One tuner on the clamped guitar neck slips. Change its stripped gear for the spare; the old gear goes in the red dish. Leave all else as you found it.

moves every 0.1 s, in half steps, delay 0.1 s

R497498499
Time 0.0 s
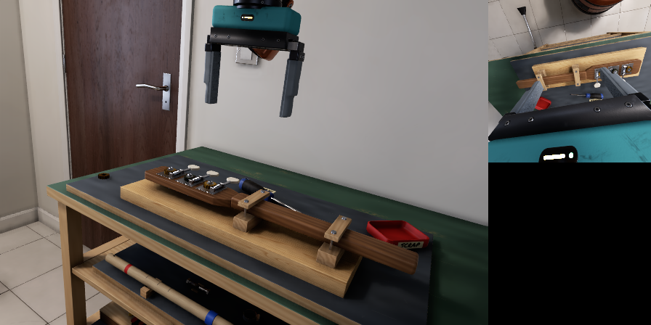C517 R506514367500600500411500546110

E490506
E465522
E432542
E403560
E392567
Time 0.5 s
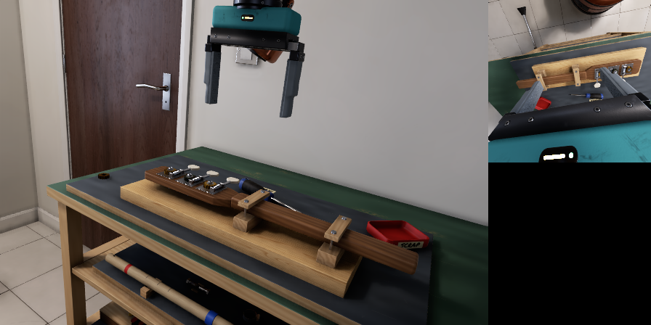C517 R506514367500600500411500546110

E401561
E430543
hold
hold
hold
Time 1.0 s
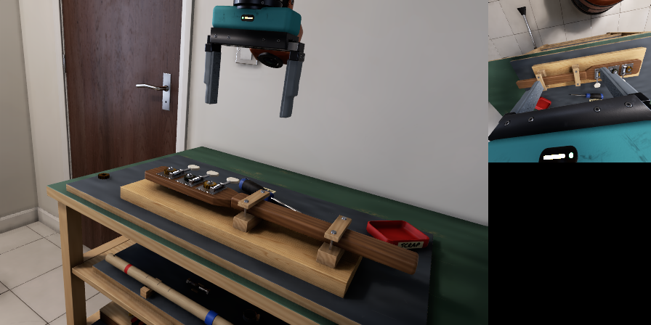C517 R506514367500600500411500546110

hold
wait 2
R497502513504508498460
R495512530507518496460
R495528564513536491460
R493544595519554485472
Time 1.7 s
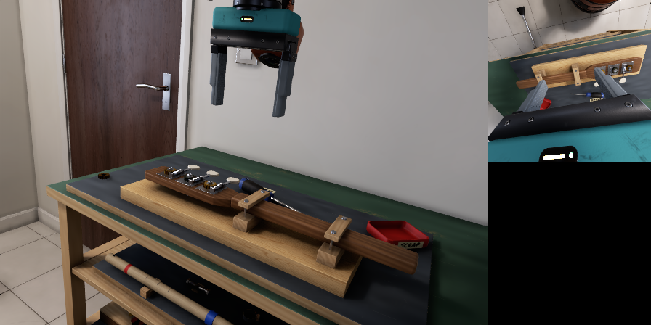C517 R506515368500600501413500548080

R493560626524572478500
R495568647526586471500
R495574656525592468500
R497574659524594465500
R496574653519592462500
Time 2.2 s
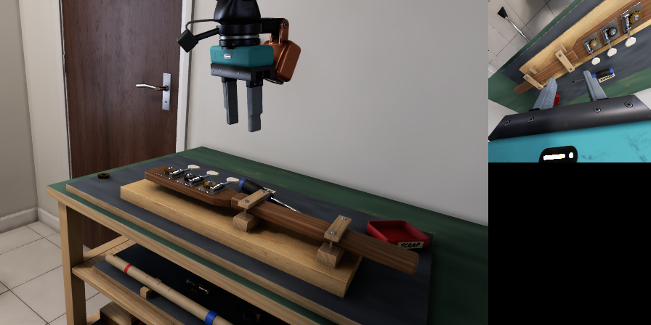C517 R505526391517598510443501582052

R496570647516588461500
R495568641510586461500
R494566638505584460500
R494568638501586460500
R491570642494590460500
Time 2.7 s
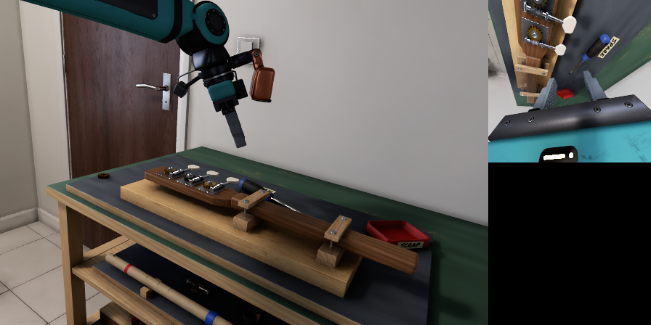C517 R505540419544590499500501600052

R489570640490592461500
R490568632487588462500
R494564606486576467500
R507564566488556477500
R517560527491536487500
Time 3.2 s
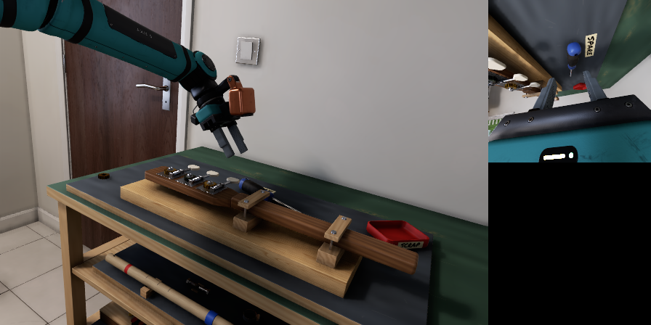C517 R504554445555576464555500584052

R523552497495520494500
R524538485
R515522487
hold
hold
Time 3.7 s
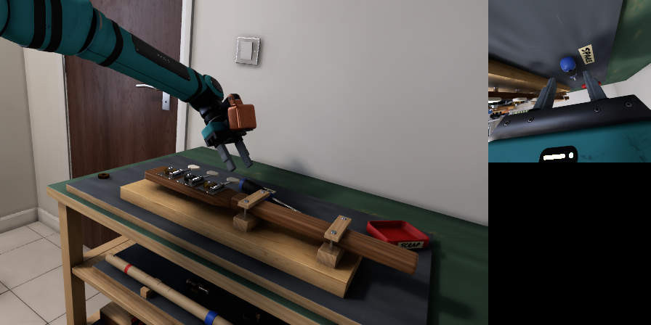C517 R508564447552571452568500574052

hold
hold
R499498499
hold
hold
R497496497
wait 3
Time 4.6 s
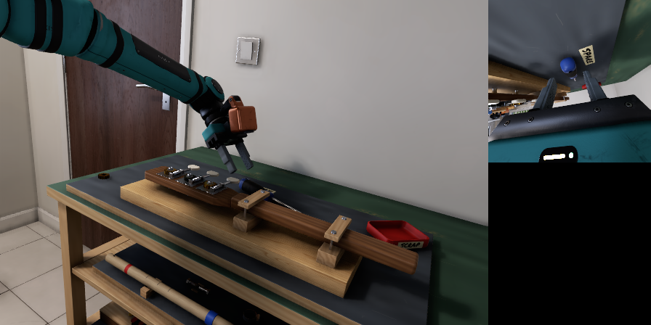C517 R508564446552571452568500574052

hold
R505510493
R510522488
R521538478
R527546473
R530546470
R527540473
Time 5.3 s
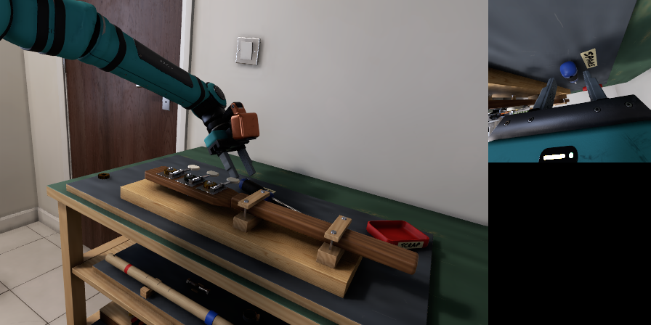C517 R510569444552571452568500574052

R518524481
R509512489
hold
hold
hold
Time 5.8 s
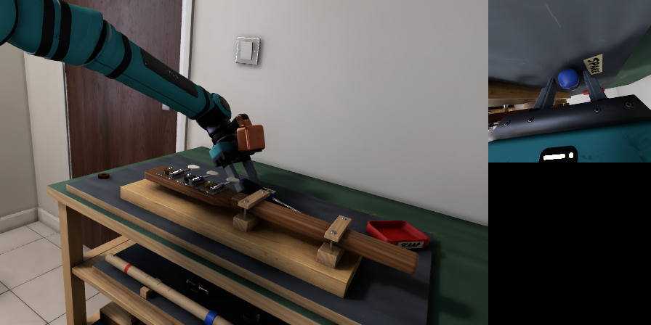C517 R514574441552571452568500574052

R499496499500500500478
hold
hold
hold
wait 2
R508480509508508506500
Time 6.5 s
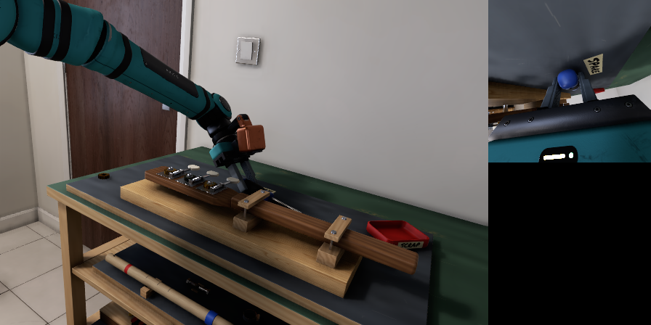C517 R514574441552571452568500574033

R521462516516518515500
R536442524526530522500
R545428526534536529500
R557418524539542531500
R567412517547546532500
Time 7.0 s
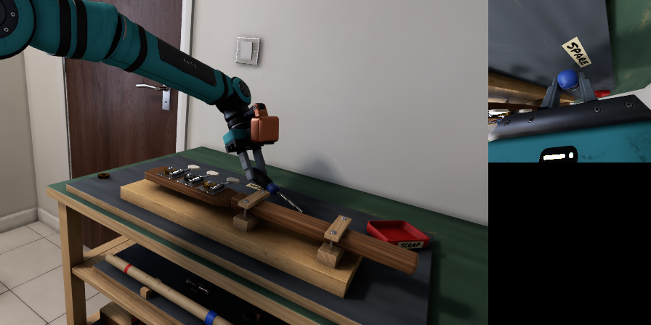C517 R520566444536582456578499563033

R576408505553550530500
R581408494558554529500
R583408478563556526500
R581412463567558523500
R576416447569558515500
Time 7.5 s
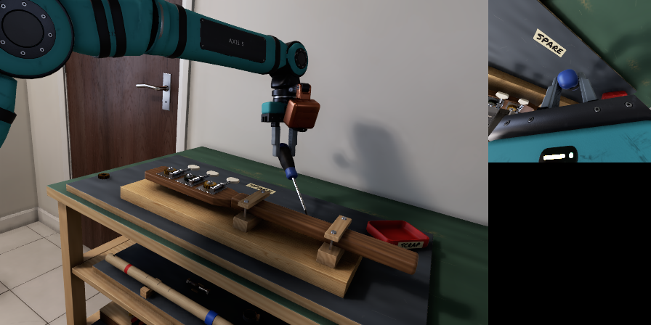C517 R535550444506598483595500532033

R568420432570558510500
R555428422571558504500
R545438415570558501500
R528450411568556495500
R515460409564554490500
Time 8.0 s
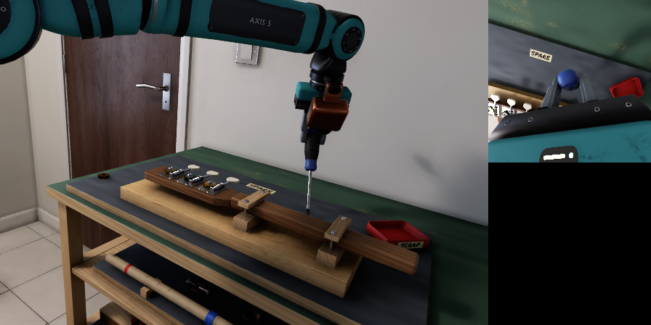C517 R547537431502596528600500493033

R502472411557550486500
R491482416552548485500
R484494428546542484500
R480500439537536484500
R483510457525524488500
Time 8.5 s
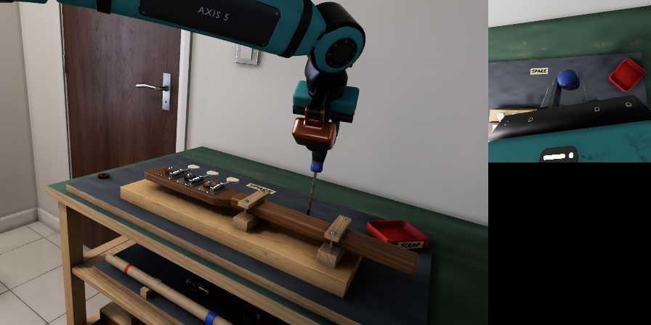C517 R547533416524578558592500462033

R489514474512514493500
R492514488495506503500
R496510496479502511500
R496510497461500520500
R496510497450500526500
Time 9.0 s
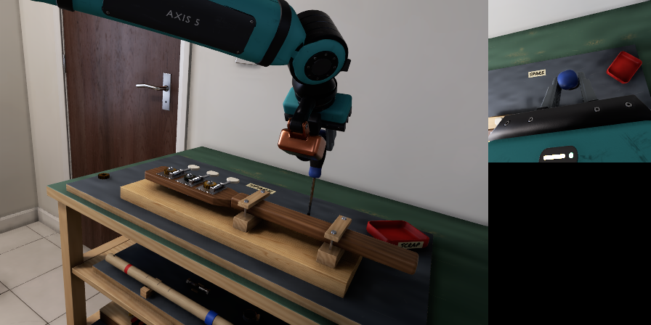C517 R546534412530576558589500454033

R498510496443500529500
R497510495437500530500
R497510495437500530500
R497508495439502529500
R495508496445502528500
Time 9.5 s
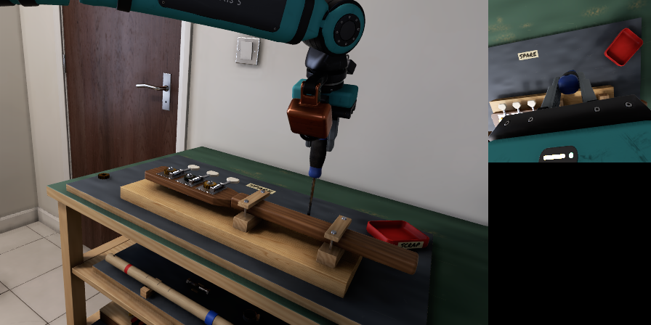C517 R545535411513596526589500455032

R495506496452502525490
R495506496466500517490
R496506497480500513490
hold
hold
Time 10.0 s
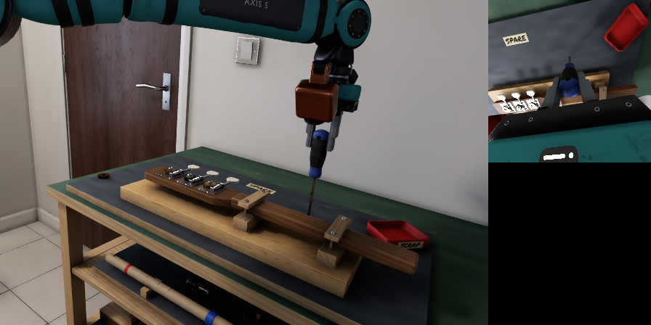C517 R545536410501600501589499454032

R496504500
R496504500498500501500
hold
hold
hold
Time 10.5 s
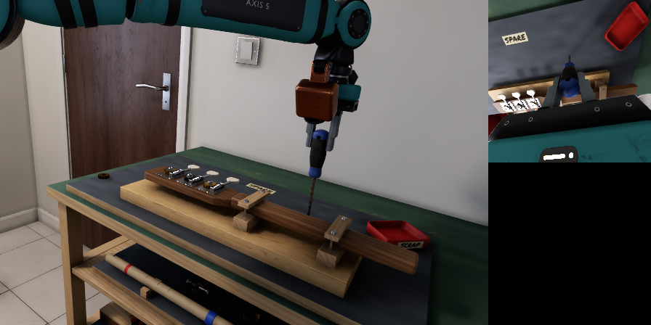C517 R545536410501600500589499454031

R496490497
R492472497
R477440499
R452410498
R411402499500504500500
R375410497498506501500
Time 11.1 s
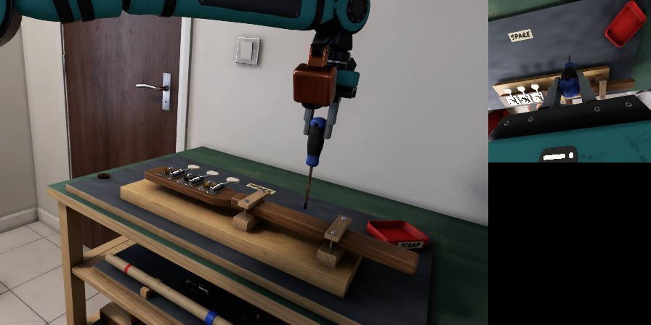C517 R542528410500600500589500454031

R345422497498506501500
R328432497498506501500
R323436497498506501500
R322440496497508502500
R325440496
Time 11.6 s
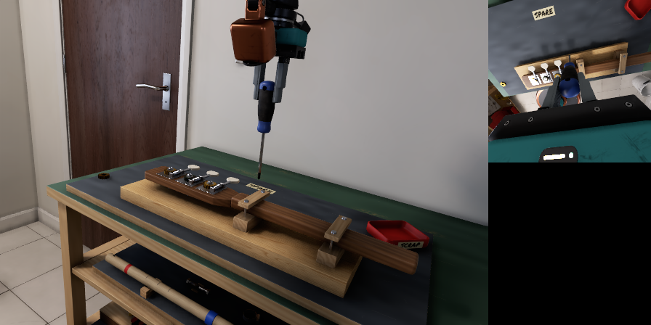C517 R512514410500600499587499450031

R331444496498506504500
R354458497499506503500
R380474498
R419500498
R452518499498502501500
